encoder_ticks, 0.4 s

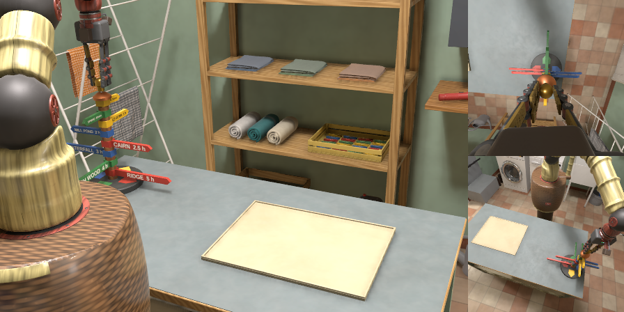R joints -14 49 13 47 0 72 -156, 805 194 1177, 0 -1 -100, 17 98 -1, 31. Torso joints 402. Base. Camera -775 -513 1619, 90 17 -39, 17 -99 -4
1887,2605,2193,2577,2045,2863,275,31,402,0,0,2048

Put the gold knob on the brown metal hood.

1887,2602,2191,2578,2045,2866,275,26,402,0,0,2048
